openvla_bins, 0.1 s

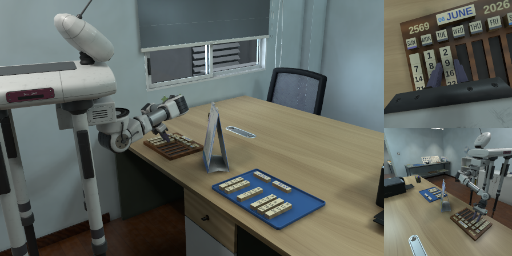R -151 66 2094, 41 73 55, 58 26 -77, 29. Base. Camera 1558, -3 -94 -34

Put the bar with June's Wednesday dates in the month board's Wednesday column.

130 124 118 126 127 130 67 128 128 128
